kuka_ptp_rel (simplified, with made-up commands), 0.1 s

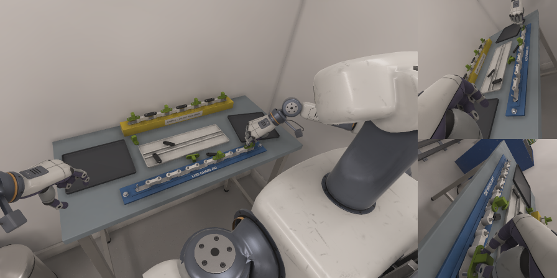R joints 52 68 -61 111 99 -52 -63, 496 -235 54, 31 3 -95, 3 100 4, 1, tips 15 35 124, 16 57 125, 7 45 63, -10 43 56, -22 42 51. L joints 80 99 -76 105 137 -65 -62, 419 410 201, 13 -22 -97, -49 84 -26, 34, tips 15 -13 124, 15 -80 125, 7 -43 74, -10 -40 66, -22 -39 60. Torso joints 681. Base. Camera -21 321 712, 62 -41 -67, -49 -87 8

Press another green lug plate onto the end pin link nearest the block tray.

R: GRIP(0.0)
L: GRIP(34.5)
